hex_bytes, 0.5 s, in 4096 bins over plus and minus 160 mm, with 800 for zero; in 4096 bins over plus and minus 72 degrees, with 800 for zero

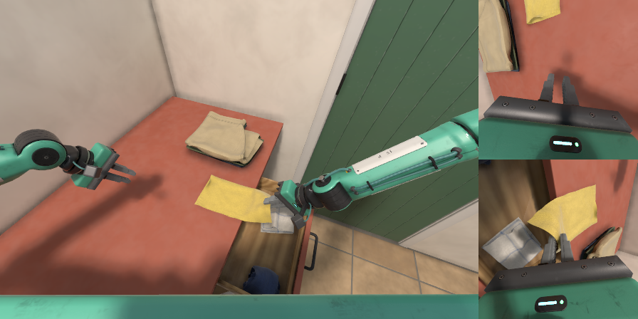R 99 559 310, -62 74 26, -68 -68 28, 10. L -338 470 352, 39 87 31, -55 49 -68, 17. Base. Head 0 48. Camera 1443, 0 75 67, 100 0 0

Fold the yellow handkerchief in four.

80285E6EA929805800FEF800800800800800800D8F800800800800800
